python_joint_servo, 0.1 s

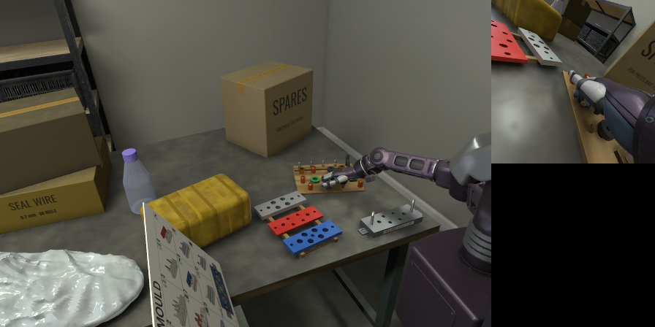R joints 82 25 -94 53 126 -40 -36, 654 -43 3, 0 29 -96, 67 71 21, 0, tips 54 80 67, 20 68 88, 5 71 93, -11 67 89, -26 57 76. Torso joints 480. Base. Camera -256 405 741, 84 -14 -52, -20 -98 -7
arm.servo_j([1.431, 0.439, -1.638, 0.930, 2.192, -0.695, -0.630])
arm.gripper.move(0.000)
arm.move_thumb(0.054, 0.080, 0.067)
arm.move_index(0.020, 0.068, 0.088)
arm.move_middle(0.005, 0.071, 0.093)
arm.move_ring(-0.011, 0.067, 0.089)
arm.move_little(-0.026, 0.057, 0.076)
torso.move(0.480)
base.move(0.000, 0.000, 0.000)

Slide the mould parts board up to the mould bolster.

arm.servo_j([1.440, 0.516, -1.660, 1.060, 2.163, -0.656, -0.578])
arm.move_middle(0.005, 0.070, 0.093)
arm.move_ring(-0.011, 0.066, 0.089)
arm.move_little(-0.026, 0.058, 0.077)
